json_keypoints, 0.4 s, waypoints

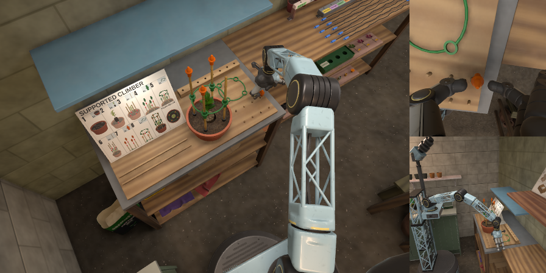R 822 -411 885, 1 1 -100, 19 -98 0, 40, tips 0 -33 158, 30 125 157, 0 30 160, -30 125 157. Base. Camera 209 182 2051, 40 -16 -90, -44 -90 -3
{"arm": {"points": [821.3, -411.5, 1004.6, 816.2, -381.3, 884.8, 827.5, -440.3, 884.5], "thumb": [0.0, -33.0, 157.8], "index": [30.3, 124.6, 157.2], "middle": [0.0, 30.4, 160.0], "ring": [-30.3, 124.5, 157.0]}, "base": [0.0, 0.0, 0.000]}

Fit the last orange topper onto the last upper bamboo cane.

{"arm": {"points": [822.1, -412.0, 999.9, 816.8, -382.8, 880.2, 827.5, -439.0, 879.7], "thumb": [0.0, -31.0, 157.8], "index": [30.3, 123.8, 157.6], "middle": [0.0, 28.4, 160.0], "ring": [-30.3, 125.0, 156.8]}, "base": [-0.4, 0.0, 0.000]}
